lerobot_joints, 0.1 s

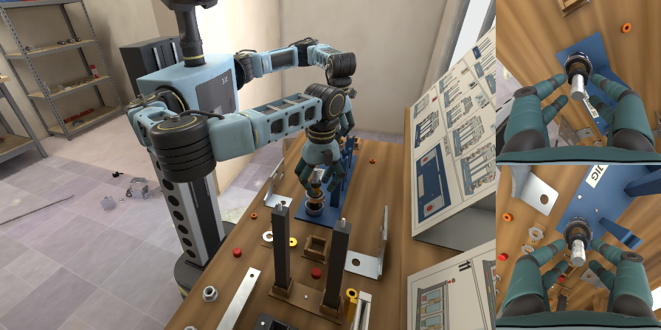R joints 100 37 -95 101 -83 89 -152, 469 -120 120, 0 0 -100, 82 58 1, 33, tips 18 -25 131, 19 25 131, -19 24 131, -19 -24 131. L joints 95 49 -90 109 -86 93 35, 448 178 120, 0 0 -100, 90 -43 0, 34, tips 18 25 131, 19 -25 132, -19 -24 131, -19 24 131. Torso joints 619. Base. Camera 584 -653 543, -43 72 -55, 89 45 -10
{"right_j1.pos": 99.5, "right_j2.pos": 37.3, "right_j3.pos": -95.4, "right_j4.pos": 100.8, "right_j5.pos": -82.7, "right_j6.pos": 88.5, "right_j7.pos": -152.1, "right_grip.pos": 30, "right_thumb_x.pos": 18.4, "right_thumb_y.pos": -24.7, "right_thumb_z.pos": 131.2, "right_index_x.pos": 18.6, "right_index_y.pos": 24.8, "right_index_z.pos": 130.9, "right_middle_x.pos": -18.6, "right_middle_y.pos": 23.9, "right_middle_z.pos": 130.7, "right_ring_x.pos": -18.6, "right_ring_y.pos": -24.0, "right_ring_z.pos": 130.9, "left_j1.pos": 95.4, "left_j2.pos": 49.3, "left_j3.pos": -90.1, "left_j4.pos": 109.3, "left_j5.pos": -85.7, "left_j6.pos": 92.8, "left_j7.pos": 34.6, "left_grip.pos": 30, "left_thumb_x.pos": 18.3, "left_thumb_y.pos": 25.2, "left_thumb_z.pos": 131.4, "left_index_x.pos": 18.6, "left_index_y.pos": -25.0, "left_index_z.pos": 131.6, "left_middle_x.pos": -18.6, "left_middle_y.pos": -24.2, "left_middle_z.pos": 130.9, "left_ring_x.pos": -18.6, "left_ring_y.pos": 24.4, "left_ring_z.pos": 130.8, "t1.pos": 618.8, "forward.pos": 0.0, "left.pos": 0.0, "turn_left.pos": 0.0}

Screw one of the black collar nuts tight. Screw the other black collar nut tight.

{"right_j1.pos": 99.6, "right_j2.pos": 37.5, "right_j3.pos": -95.5, "right_j4.pos": 101.0, "right_j5.pos": -82.6, "right_j6.pos": 88.6, "right_j7.pos": -150.1, "right_grip.pos": 24, "right_thumb_x.pos": 18.4, "right_thumb_y.pos": -19.7, "right_thumb_z.pos": 131.2, "right_index_x.pos": 18.6, "right_index_y.pos": 19.8, "right_index_z.pos": 130.9, "right_middle_x.pos": -18.6, "right_middle_y.pos": 19.9, "right_middle_z.pos": 130.7, "right_ring_x.pos": -18.6, "right_ring_y.pos": -19.0, "right_ring_z.pos": 130.9, "left_j1.pos": 95.4, "left_j2.pos": 49.4, "left_j3.pos": -90.0, "left_j4.pos": 109.4, "left_j5.pos": -85.6, "left_j6.pos": 92.9, "left_j7.pos": 32.6, "left_grip.pos": 23, "left_thumb_x.pos": 18.3, "left_thumb_y.pos": 19.2, "left_thumb_z.pos": 130.4, "left_index_x.pos": 18.6, "left_index_y.pos": -19.0, "left_index_z.pos": 130.6, "left_middle_x.pos": -18.6, "left_middle_y.pos": -19.2, "left_middle_z.pos": 130.9, "left_ring_x.pos": -18.6, "left_ring_y.pos": 20.4, "left_ring_z.pos": 130.8, "t1.pos": 618.8, "forward.pos": 0.0, "left.pos": 0.0, "turn_left.pos": 0.0}
